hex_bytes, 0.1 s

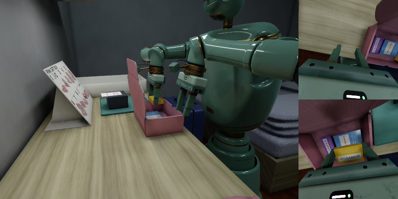R 15 250 802, -12 99 -3, -26 0 97, 79. L 112 215 559, -25 97 -6, -28 -1 96, 44. Base. Camera 355, 0 30 95, 100 1 0

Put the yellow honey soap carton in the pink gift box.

7E98038B2800800800594800800800800800800998800800800
